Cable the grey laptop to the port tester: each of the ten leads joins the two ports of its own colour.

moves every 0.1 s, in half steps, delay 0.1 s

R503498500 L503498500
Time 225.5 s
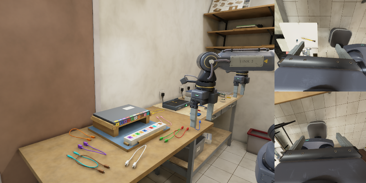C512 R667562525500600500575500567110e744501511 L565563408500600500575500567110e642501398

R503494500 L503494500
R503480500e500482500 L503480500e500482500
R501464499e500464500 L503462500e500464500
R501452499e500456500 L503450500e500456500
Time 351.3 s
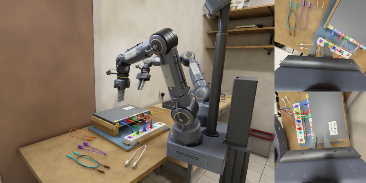C512 R507566582472588462431510572021e600506590 L479567495492600503534500594024e528487432

R497508497501516499515 L478516485494512497500
R496516493503534494500 L455534466490524496500
R491522489505546491500 L435548450487532493500
R490526488505552491500 L423554442483540492506
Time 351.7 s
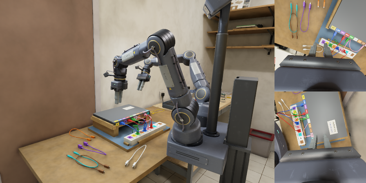C512 R506569582469589466441510580026e601504588 L474571492494600500543503590024e524488434

R491528489505556491500 L417554439481544491500
R493528490505558491500 L416550441483546489500
R494526489505558491500 L416544438484546488500
R494528489504558490500 L414544436483548486500
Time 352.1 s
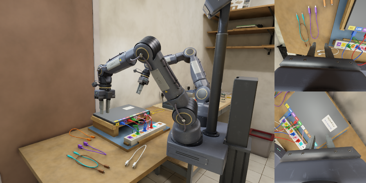C512 R504575580465592484480509597036e599498581 L455583480499599488570509571030e511496438

R495528490504558490500 L414548436484546485500
R495530490505558489500 L416552441484544485500
R497528489507558490500 L420560445485540486500
R497526489505556491500 L429566450490536488500
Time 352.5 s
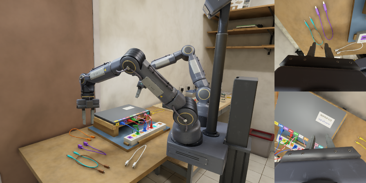C512 R502582577471596504529505596036e590495571 L434595465505596474592505539030e493513443

R498522490504546493500 L445560459493526490500
R500514494503534494500 L461546472494518495500
R504506498501518499500 L477528484494510497500
L488514492497506500500
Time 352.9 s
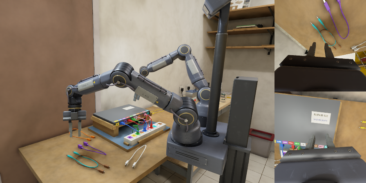C512 R501587576478597514555500583036e585494567 L423607457507594468597500523030e486523445

R503500500500500500500
hold
L501498501500500500500
hold
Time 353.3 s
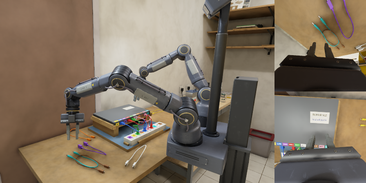C512 R501587576479597515557500582036e584494566 L421609456507594467598500520030e485526445

hold
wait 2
R504498501
hold
hold
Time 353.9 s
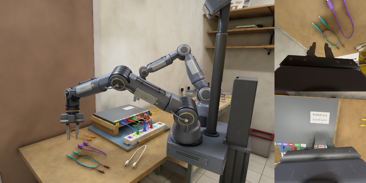C512 R501587576479597515557500582036e584494566 L421609456507594467598500520030e484526445

hold
L518478498504520504500e519466474
L534454496509544508500e545428449
L548436493512560511500
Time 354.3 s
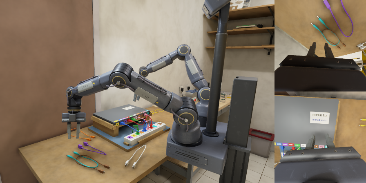C512 R501587576479597515557500582036e584494566 L424604456499595469600502504030e490518439

L551434495513570512505
L542438496510574515500
L534448496506576517500
R501500501 L521464498503574520500
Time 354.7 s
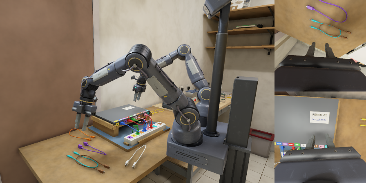C512 R502587576479597515557500582036e584494566 L432593455477596482590513458035e503503429

L507476498499572521500
L494486500497574524500
L484498502494572527500
L475512501493570531500
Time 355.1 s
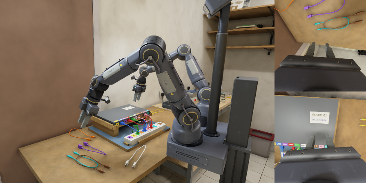C512 R501587576479597515557500582036e584494566 L433588455456590500550525417035e517496421

L467524500490570534500
L466540501487568537500
L468552502487562537500
L477548504491544527500
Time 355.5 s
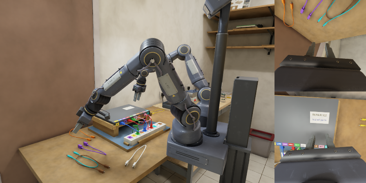C512 R501587576479597515557500582036e584494566 L424597455438575523490521403035e514500416

L489538503494528519500
L492528503495520514500
L492526500495516514500e469510545
L491530497493516513500e467516538
